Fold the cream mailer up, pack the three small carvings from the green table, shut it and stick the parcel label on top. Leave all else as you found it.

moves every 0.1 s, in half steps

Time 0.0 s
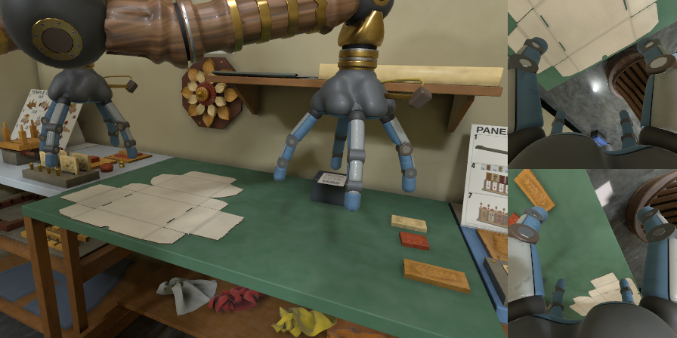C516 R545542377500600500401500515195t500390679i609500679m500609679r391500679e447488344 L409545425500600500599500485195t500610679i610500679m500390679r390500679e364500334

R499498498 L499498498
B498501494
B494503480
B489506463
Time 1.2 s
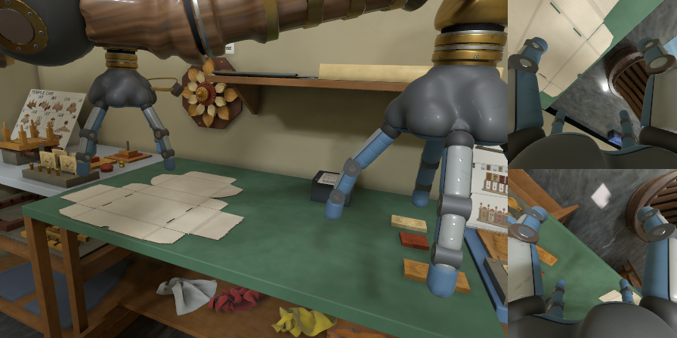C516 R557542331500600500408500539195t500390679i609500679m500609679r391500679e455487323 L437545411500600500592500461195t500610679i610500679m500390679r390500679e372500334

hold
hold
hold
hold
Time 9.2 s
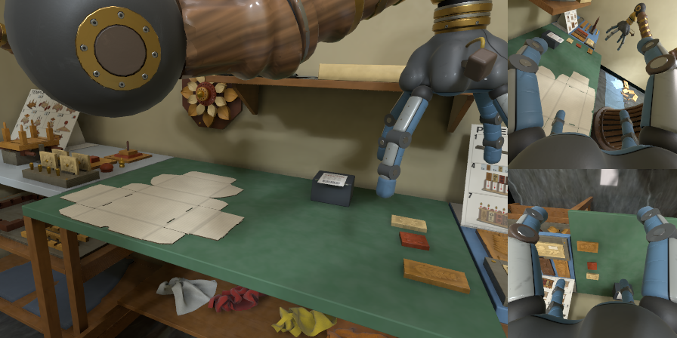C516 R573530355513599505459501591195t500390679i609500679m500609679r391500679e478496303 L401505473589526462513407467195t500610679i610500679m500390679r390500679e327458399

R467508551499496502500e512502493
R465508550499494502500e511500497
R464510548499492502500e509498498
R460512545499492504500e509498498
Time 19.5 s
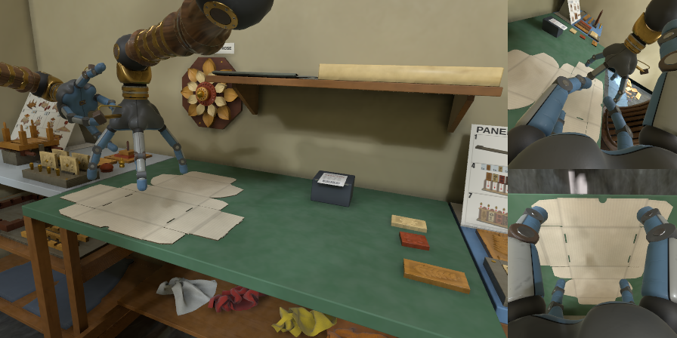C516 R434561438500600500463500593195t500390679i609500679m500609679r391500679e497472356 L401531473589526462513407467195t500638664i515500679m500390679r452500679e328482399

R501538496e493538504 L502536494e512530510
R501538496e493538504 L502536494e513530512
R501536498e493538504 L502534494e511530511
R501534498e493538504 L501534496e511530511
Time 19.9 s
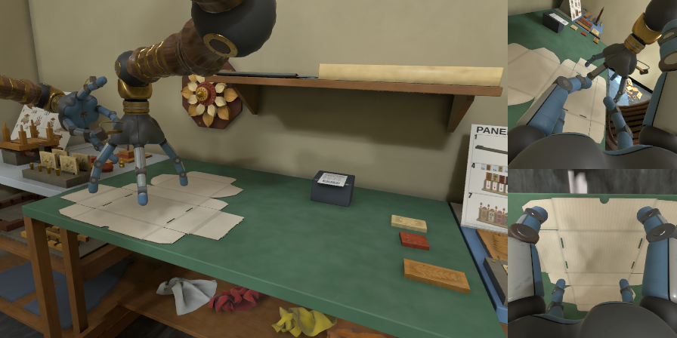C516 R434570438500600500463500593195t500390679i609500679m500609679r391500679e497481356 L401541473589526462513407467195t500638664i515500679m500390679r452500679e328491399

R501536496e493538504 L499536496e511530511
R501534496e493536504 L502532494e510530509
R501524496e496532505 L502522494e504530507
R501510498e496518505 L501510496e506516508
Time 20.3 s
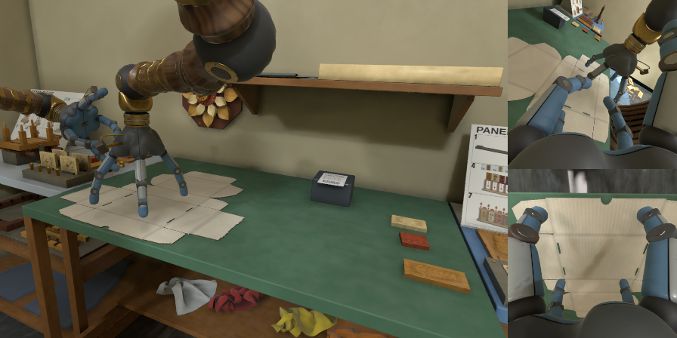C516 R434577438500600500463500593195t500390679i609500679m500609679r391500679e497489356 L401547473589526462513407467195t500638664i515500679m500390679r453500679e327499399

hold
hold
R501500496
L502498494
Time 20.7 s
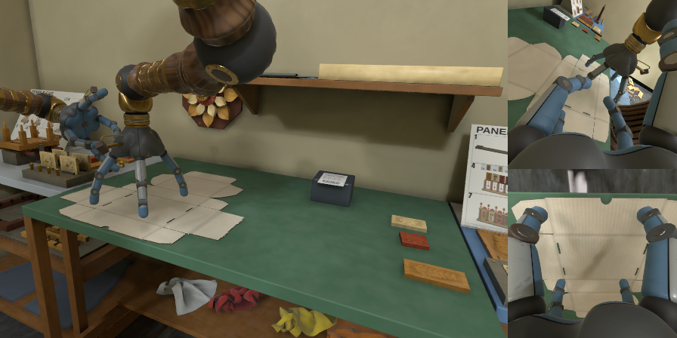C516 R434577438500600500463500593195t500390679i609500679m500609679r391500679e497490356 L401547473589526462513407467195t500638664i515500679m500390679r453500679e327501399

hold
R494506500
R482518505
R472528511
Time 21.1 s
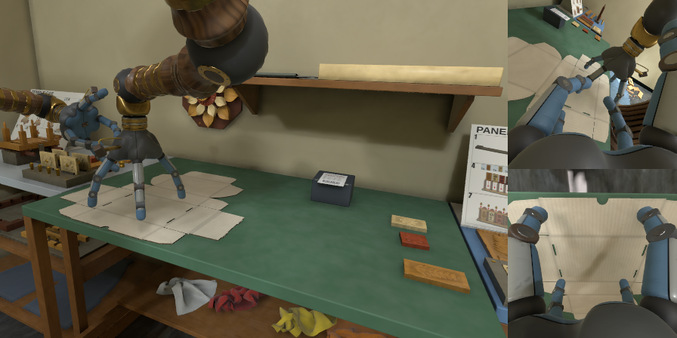C516 R431580439500600500463500593195t500390679i609500679m500609679r391500679e495490357 L401547473589526462513407467195t500638664i515500679m500390679r453500679e327501399

R470534512
R477530508
R491524504
R500518500
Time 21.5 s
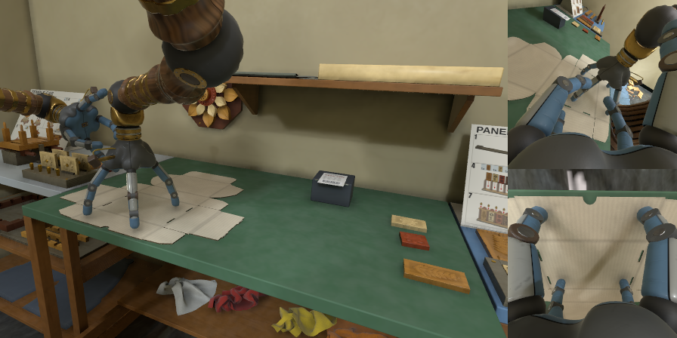C516 R427587441500600500463500593195t500390679i609500679m500609679r391500679e487492358 L401547473589526462513407467195t500638664i515500679m500390679r453500679e327501399

R501516496
R501510496
hold
hold
R501504498
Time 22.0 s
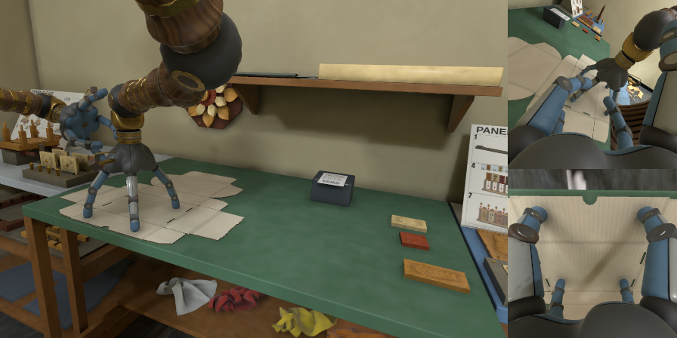C516 R427588441500600500463500593195t500390679i610500679m500610679r390500679e486492358 L401547473589526462513407467195t500638664i515500679m500390679r453500679e327501399

R501508496
R501510496
hold
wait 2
R504510495
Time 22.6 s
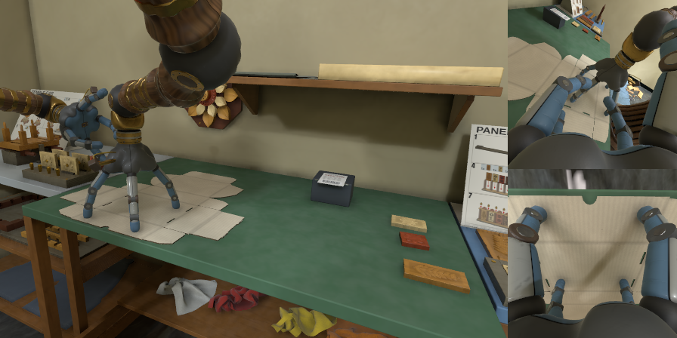C516 R427588441500600500463500593195t500390679i610500679m500610679r390500679e486493358 L401547473589526462513407467195t500638664i515500679m500390679r453500679e327500399

R513510483i500501500 L510500493
R525510470t500501500 L518502488
R536510462t500501500e541512478 L523502484
R539508459 L525502484
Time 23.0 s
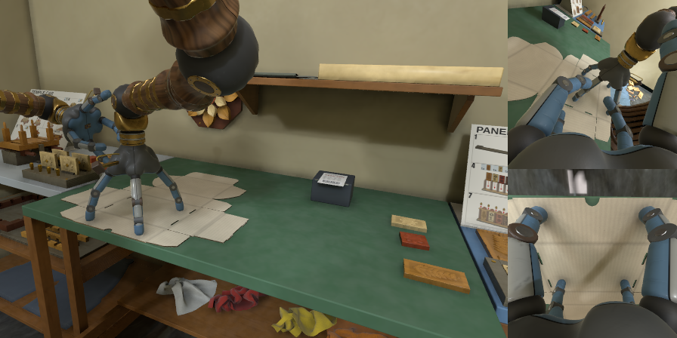C516 R432588436500600500463500593195t500390678i611502678m501612678r390502679e492494355 L404548471589526462513407467195t500638664i515500679m500390679r453500679e327503397

R537508458t500501501i498498501m499497501 L525504484
R535510458 L525504486
R534508460r501498501 L523504486
R536508460i497498501m499496501r501497500 L523504486
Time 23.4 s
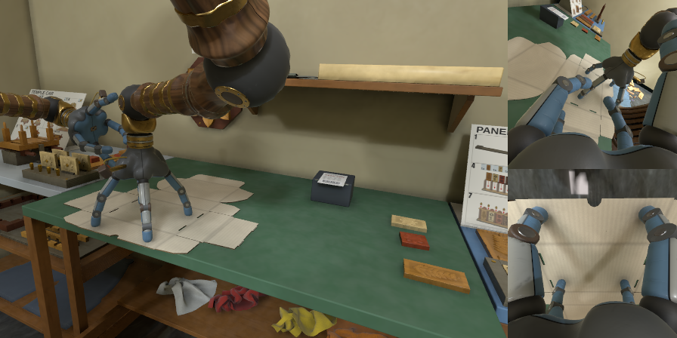C516 R438588430500600500463500593195t500391679i611501678m501611678r390501679e502497349 L409550469589526462513407467195t500638664i515500679m500390679r453500679e328505396

R536510460i496498501m499496501e539512472 L523504486
R536510460m498496501r501497500 L525502486502500499500
R536508460i496499502m498496502 L525504486
R534508460r501498501 L525504486
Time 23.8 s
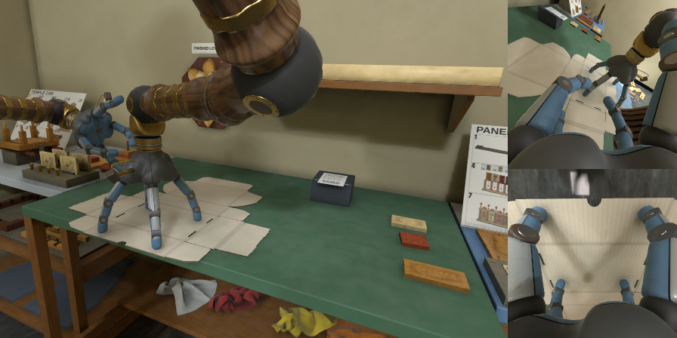C516 R445588423500600500463500593195t500391679i611500678m500611678r390500678e511499343 L414551467589526462513407466195t500638664i515500679m500390679r453500679e329508394

R536508460t500499500 L525504486
R536510460t500499500m499496502 L522504488
R536510460500500500500i496499501 L522504488
R536510460r502499501e532506467 L525504486
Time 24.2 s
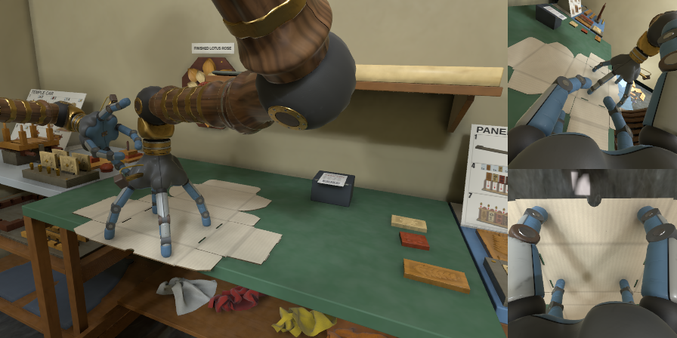C516 R453588415500600500463500593195t500390679i610500679m500610679r390500679e518501336 L420552464589526462513407466195t500638664i515500679m500390679r453500679e331510392

R537510458 L525504486500502500500
R536510460 L523504486
R534510460 L522504488
R531508463m500495502 L522504488
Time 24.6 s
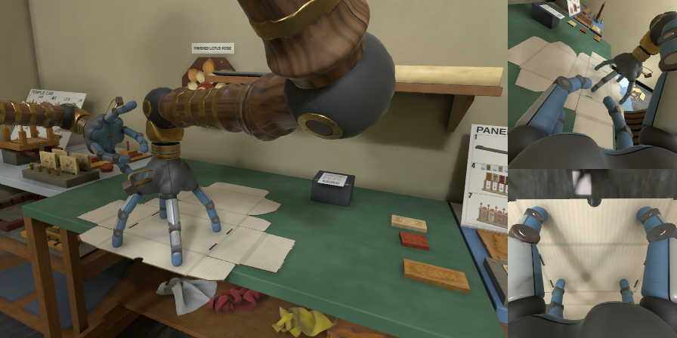C516 R460588407500600501463499593195t500391679i609500679m500611679r390500679e525502328 L425554462589526461512407466195t500638664i515500679m500390679r453500679e333511391

R522508475t500499499 Le503496505
Ri498500501
hold
Rr503498501
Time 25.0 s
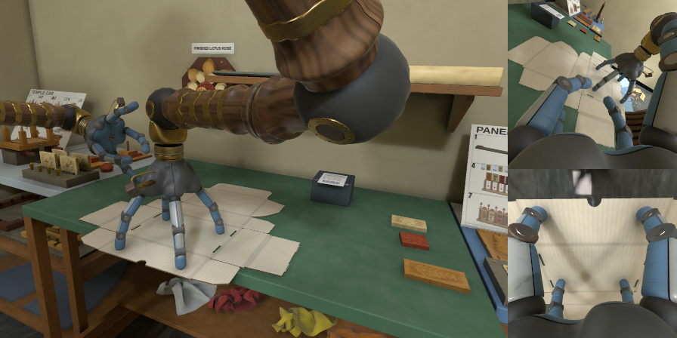C516 R462588406500600501463499593195t500390679i609499679m500610679r390500679e528503325 L426554462589526462512407466195t500638664i515500679m500390679r453500679e333511391

Ri499500501 L503498497
Rm499495502
R502508494 L503498497
L502498499
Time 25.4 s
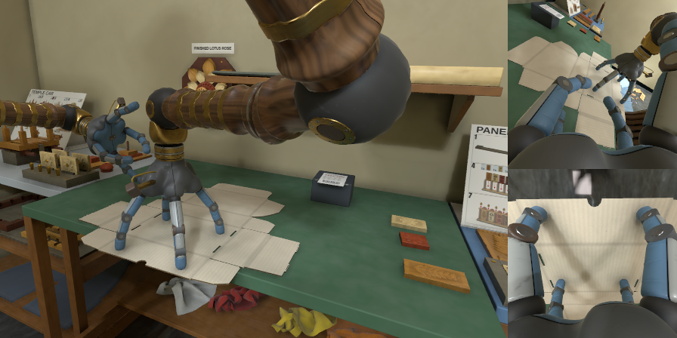C516 R462588406500600501463499593195t500390678i609499680m500610679r390500679e528503325 L426554462589526461512407466195t500638664i515500679m500390679r453500679e333511391

Ri499501500
hold
hold
R502500494502500499500t500501500m499494501 L504502495
R500494494507498496500i500501500 L508506492
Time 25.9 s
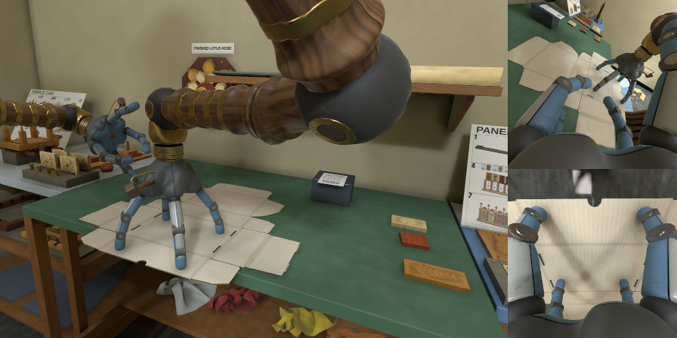C516 R462588406501600502462499593195t500390678i609500679m500610679r390500679e528503325 L426554462589526462512407466195t500638664i515500679m500390679r453500679e333511392

R498492491517498492500e511498491 L514510485500498500500
R497490489527500487500t500500501m501503499r499501500e514500481 L517514482
R497490487529500485500m501505499r498502499 L518518480
R496494486531500486500i500499500m501505499 L517518482500498500500
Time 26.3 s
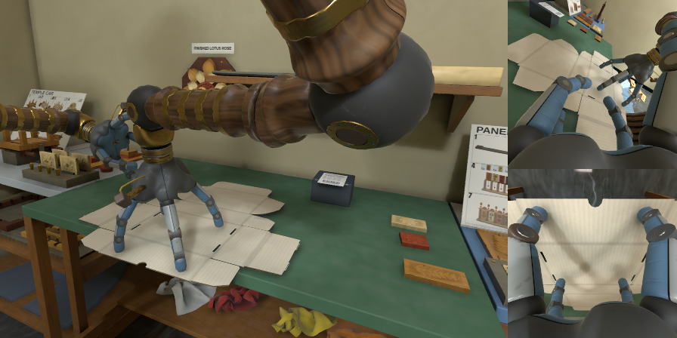C516 R462586405508598519461486591195t500391679i609501679m500607679r391499679e531503321 L430558459589525462512407466195t500638664i515500679m500390679r453500679e335514389

R496496486531500486500 L516518488
R496496486531500486500 L513516491
R496496486531500486500 L513514491499500498500
R496496486529500485500e502510484 L513514491
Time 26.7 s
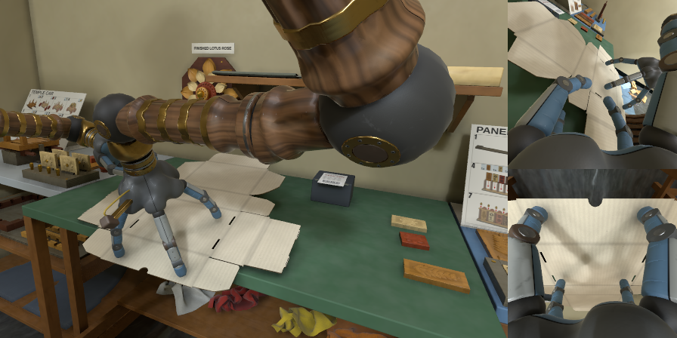C516 R461584403517590540459470586195t500390679i610500679m500610679r390500679e532507315 L433562457590524463512406467195t500638664i515500679m500390679r453500679e337515388

R497496489519500491500i500499500 L508508494501500498500
Rt500500499
hold
hold
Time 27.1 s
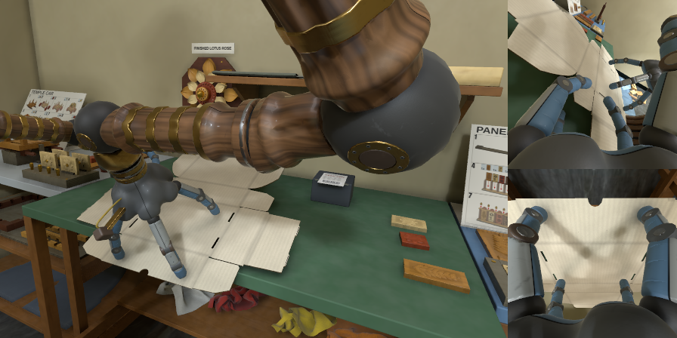C516 R460583402521586546458465584195t500390679i610500679m500610679r390500679e533507314 L434563457590523463511406467195t500638664i515500679m500390679r453500679e338515388

hold
R501502498
Ri499500500 L499498498
R501502498502500499500t500501501 L497498497
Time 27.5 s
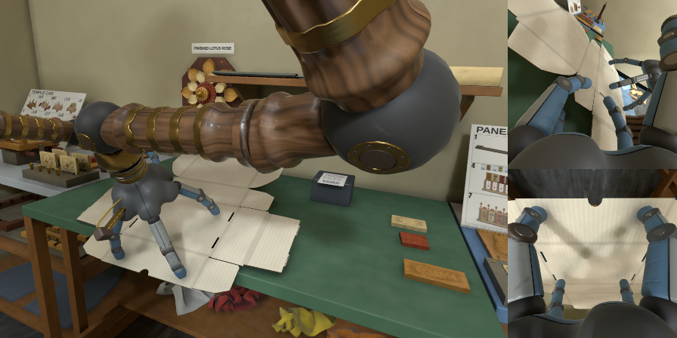C516 R460584402520586547458465584195t500390678i610500679m500610679r390500679e533507314 L434563457590524463511406467195t500638664i515500679m500390679r453500679e338515388

hold
hold
hold
Ri499500501 L525498486499500498500
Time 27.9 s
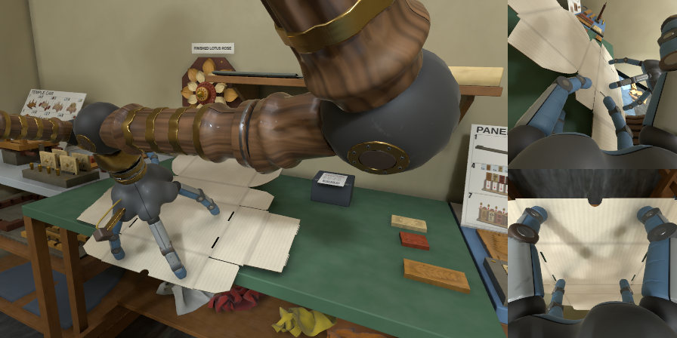C516 R460584402521586547458465583195t500390679i610500678m500610679r390500679e532507314 L433563457590524463511406467195t500638664i515500679m500390679r453500679e338515388

L550498477498500493500
L571498468496500491500
L578498466496500491500
R502502501498500501500i499501500 L567498467496500493500
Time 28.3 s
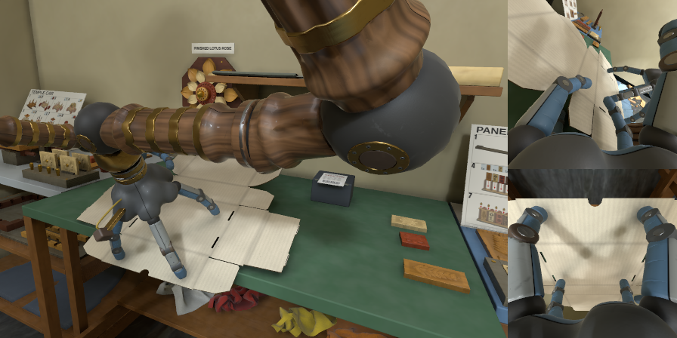C516 R460584402521586547458465583195t500390679i610500679m500610679r390500679e532507314 L447563451591517462505405469195t500638664i515500679m500390679r453500679e345518386

R503502503491500504500 L551498475498498493500e525504499
R504504507481500509500 L527498485
R507506510471500513500
R507506512467500516500
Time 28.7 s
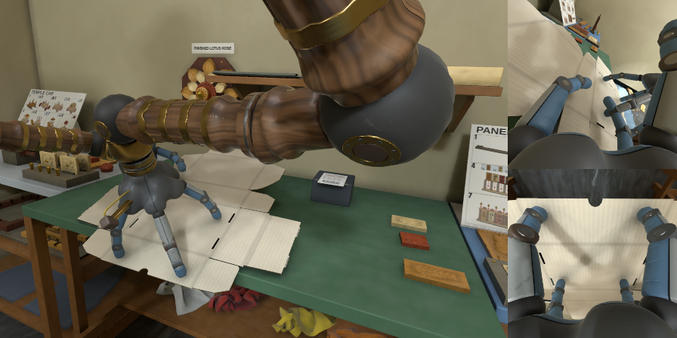C516 R461585403515593534459475588195t500390679i609501679m500610679r390500679e532506317 L454563448591514462503405470195t500638664i515500679m500390679r453500679e347519385

R507506512467500516500
R505508512467500516500i500499501e487484538
R506510510467500516500e482484541
R506510510467500516500e476486541
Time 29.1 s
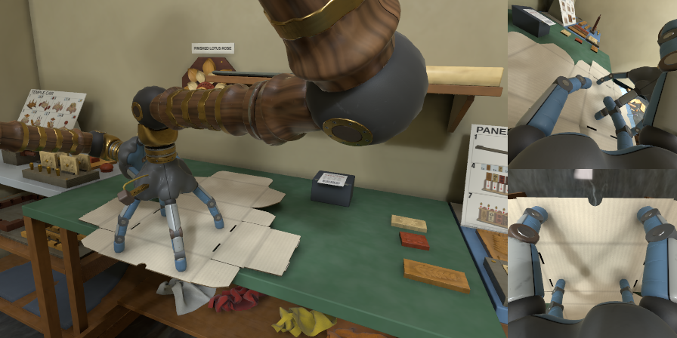C516 R462587405504600509461494592195t500390679i610500679m500610679r390500679e530502324 L454563448592514462503405470195t500638664i515500679m500388678r453500679e347519385

R504510507467500516500 L499496496502502501500
R503512503474500509500 L499496487512504501500
R502512501484500506500i500500499m500499500 L500498479525506501500
R501514496 L499500475532506503500
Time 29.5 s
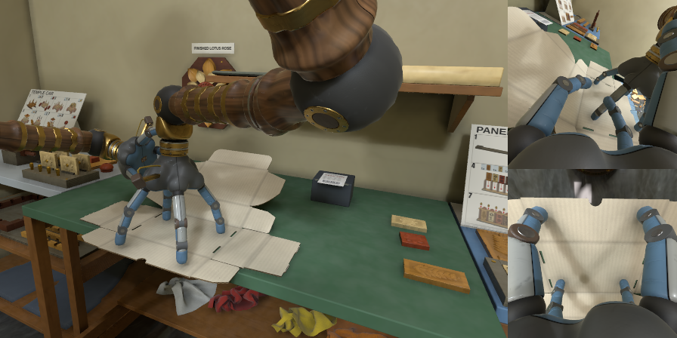C516 R462587407497600494462504592195t500391679i609500680m499610679r389500678e527501328 L454563446591517461501408462195t500638664i515500679m500387677r453500679e346520383

Rr502500501 L497498472536506504500
L498498468539508503500
L498498468539510503500
Rm501499501r503501502 L497500468537510502500
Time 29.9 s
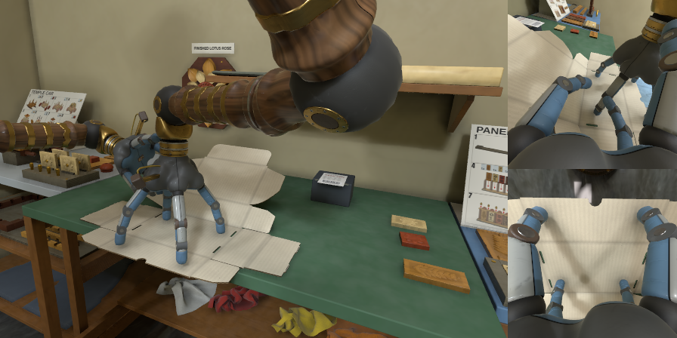C516 R462587407497600495462504592195t500391679i610500679m499610678r389500678e527501328 L453564440588530463500421438195t500638664i515500679m497382675r456500678e340525377

Rm501498501 L495502467537510502500e479514479
L493508465537514502500
Rm502498501r504500502 L491512464537516500500
R501514496 L489512466535516500500
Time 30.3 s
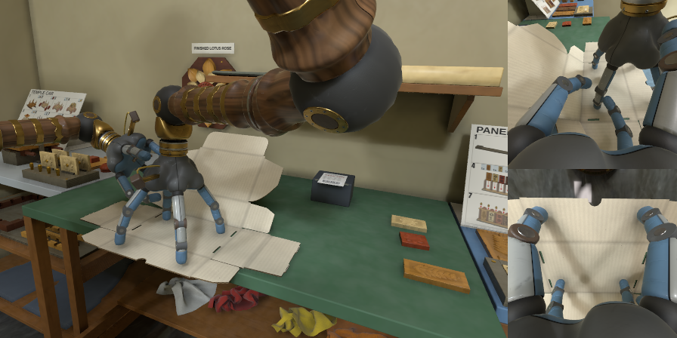C516 R462587407498600495462504592195t500391679i610500679m499610679r389500679e527501329 L451567434584541465495441419195t500638664i515500679m497381675r454500679e336529371

L489510466535516500500
Rr504501501 L488512468535518500500
L488516470535518500500
L487524471534520499500
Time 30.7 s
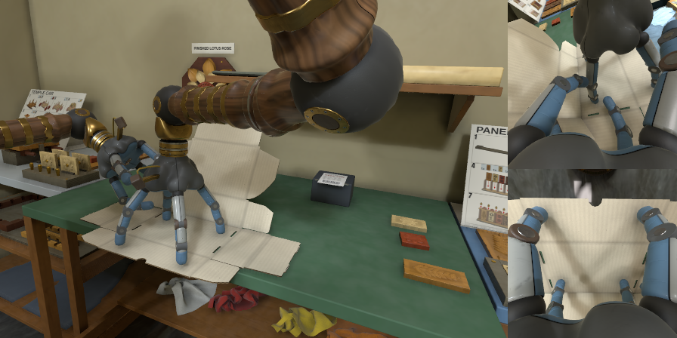C516 R462587406498600495462503592195t500391679i610500679m499611679r389500678e527501328 L448569429581550468486464408195t500638664i522495682m496382675r453500679e333532364

Rm502497501r505500502 L488532470533524501500e490504491
L486536469533526501500e489502495
Rr506500502 L484538468533526501500
Rm503496501r506499502 L486544467534528503500i483512495
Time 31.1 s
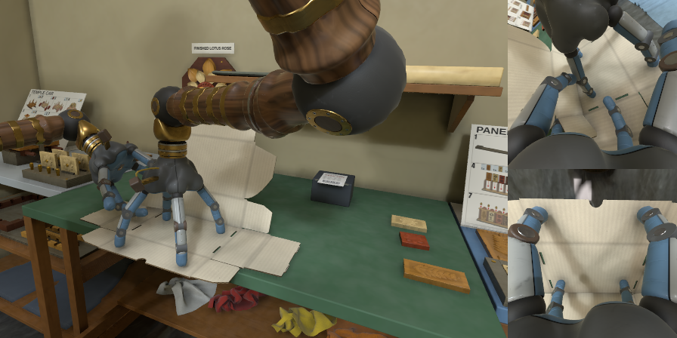C516 R462587406498600497461502592195t500391679i610500679m499612679r388501678e527501327 L443574426578555471473487405195t500638664i542480686m496384676r453500679e331534360

Rm504495501r507499502 L488544468531526507500i483512497
Rm504494501r507498503 L496538470519520507500i483512498
Rr508498503 Li483512499
Rm505493501 Lt500499500i483512499
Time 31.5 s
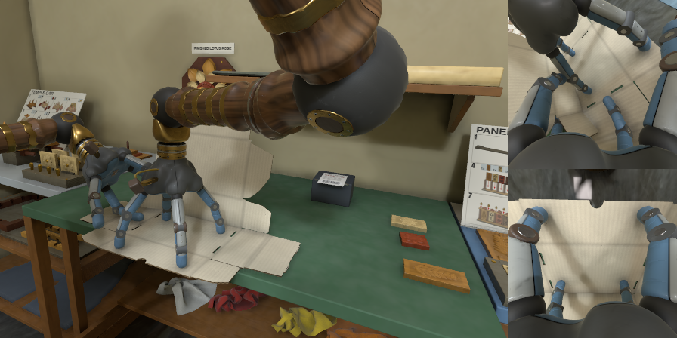C516 R462588406499600498461502592195t500391679i610500679m498613678r388502678e527501327 L441578425577558474467501406195t500638664i554469686m497385677r454501679e330535356

Rm505492501r509497504 Lr496499500
Rm505492501 Lt500499501i483512500r494499501
R501504502m505491501r509496504 Lr491498501
R501492496488500505500m506491501 Lr489498502
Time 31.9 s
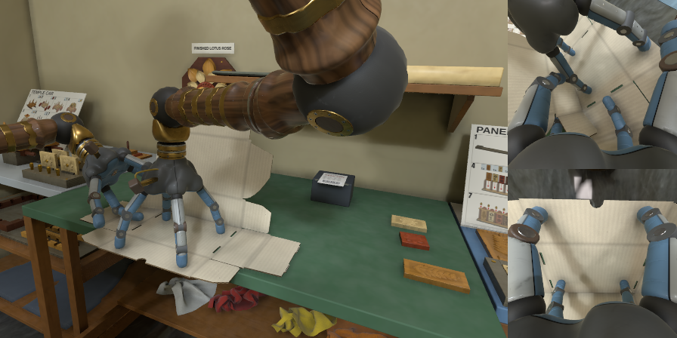C516 R462588406499600498461502592195t500391679i610500679m500611678r389501679e527501327 L440578425577558473467501406195t500637665i556469685m498385677r455500678e330535356

R499478487495502503500r510496503 Lr487498502
R497470472507502498500m504493501
R495468459521500491500r502499500
R495470451532498488500m499506498r494502498e537502448 L507520483i483512499r497501501
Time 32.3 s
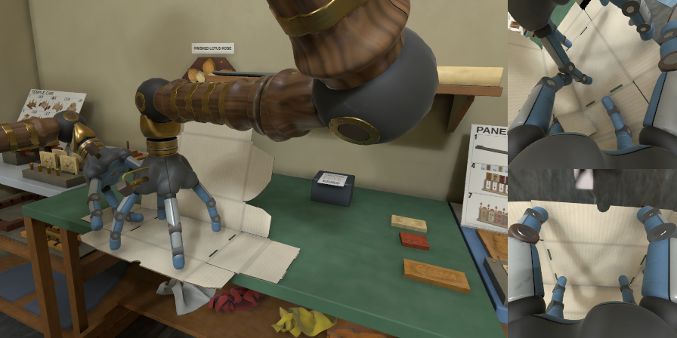C516 R462583399504600509462494592190t500391679i610500679m505600681r397498681e532502322 L441579424574561472464501407195t500637665i543478686m500384676r456498678e330535357

R496476447533500486500t500499500m499508498r493502498 Li483512498r494502502
R498482448532500488500m496507498r494502498 Li483512496r490504503
R496484453528500489500m496505499 Li485512496r484503503
R495490472517500492500m497503500 Li486512495r484502503
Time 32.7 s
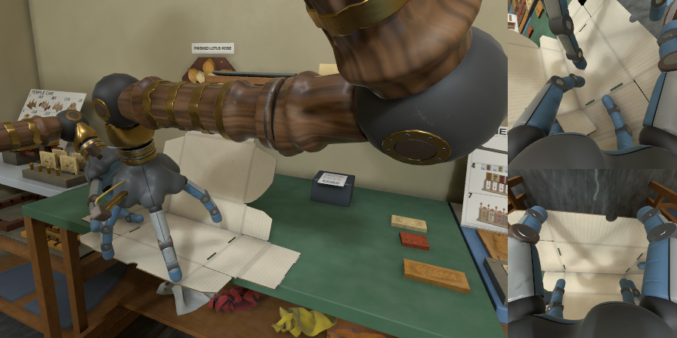C516 R462579390513594531460476588195t500390679i610500679m501609679r391500679e538504310 L441579423572563471462501407195t500637665i524494682m500385676r458501678e330535358

R496496491 Lt500501499i489508496r484501503
hold
hold
R501500498
hold
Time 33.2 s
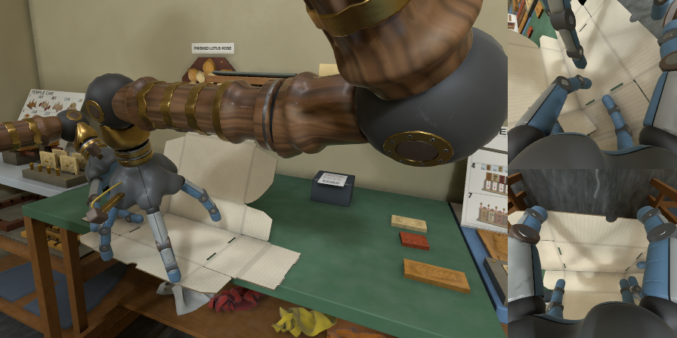C516 R462578390513594532460476588195t500390679i610500679m501610679r390500679e538504310 L441579423572563471462501407195t500638664i515500678m500385676r458502678e330534358

R501508496507502498500
R501522496521502491500
R502530501530502488500
R506528510530500488500
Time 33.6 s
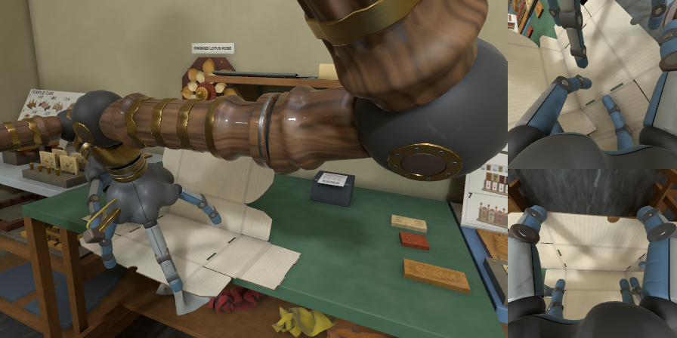C516 R462582390518588543460467585195t500389679i610500679m501610679r390500679e538507306 L441579423572563471462501407195t500638664i515500678m500385676r458501678e330535358

R510514517522500489500t500502500e498504499
R512492524
R511470528504498499500t500506501
R511452526t500506502
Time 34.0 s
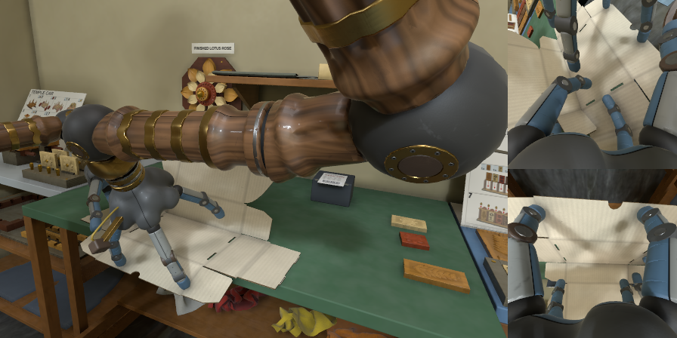C516 R464581394523584550459462583195t500388677i610500679m501610679r390500679e537506308 L441579423572563471462501407195t500638664i515500678m499385676r458502678e330535358

R513446527
R517448534499500502500t500502501
R519460545493500504500t500499500e509470527
R521474552486500506500t500498500e507468535
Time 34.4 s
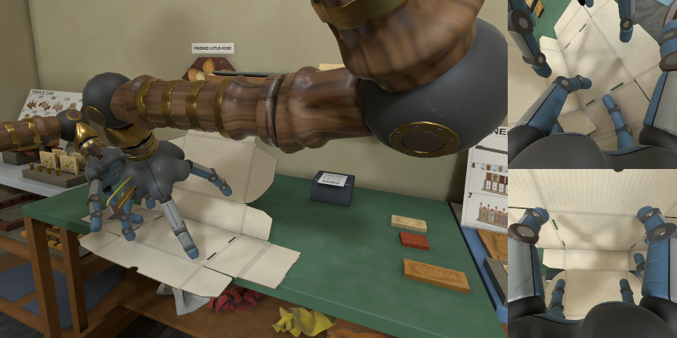C516 R468571402521585548459463583195t500392679i610500679m501610679r390500679e539501312 L441579423572563471462501407195t500638664i515500678m499385676r458502678e330535358

R521486552483498508500
R521494545483500508500
R514496531488500507500
R507498512
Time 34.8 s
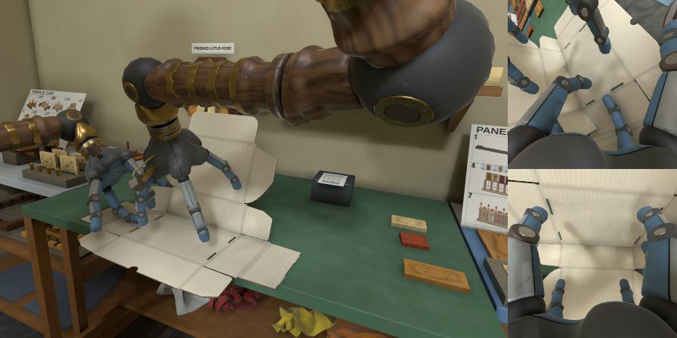C516 R472569412517591537460471587195t500390679i610500679m501610679r390500679e539497318 L441579423572563471462501407195t500638664i515500678m499385676r458503678e330535358

hold
hold
R493512490488502505500
R486524482474504511500
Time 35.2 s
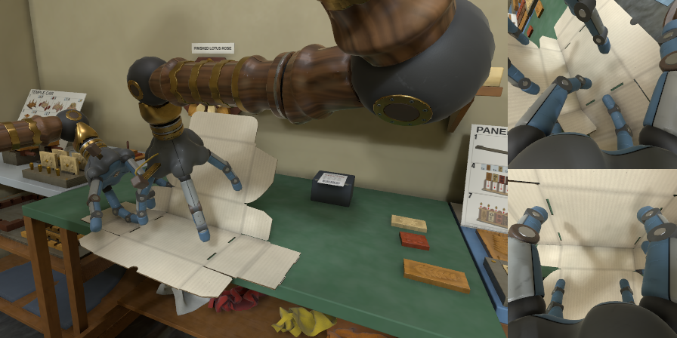C516 R471570411515593534461474588195t500390679i610500679m501610679r390500679e539497319 L441579423572563471462501407195t500638664i515500678m499385676r458502678e330535358

R484528477468504516500e483504518
R484528477468504516500e483504518
R484528477468506516500e480508519
R484530477468506516500
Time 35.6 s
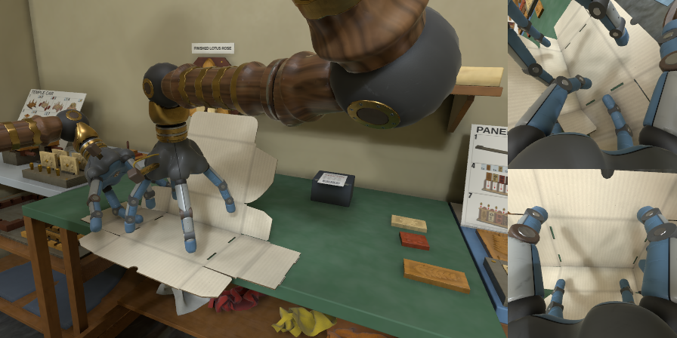C516 R467577405505599510467492594195t500390679i610500679m501610679r390500679e535499322 L441579423572563471462501407195t500638664i515500678m499385676r458503678e330535358

R485532479469504514500
R485534479473504513500
R491530487483502508500
R497526495
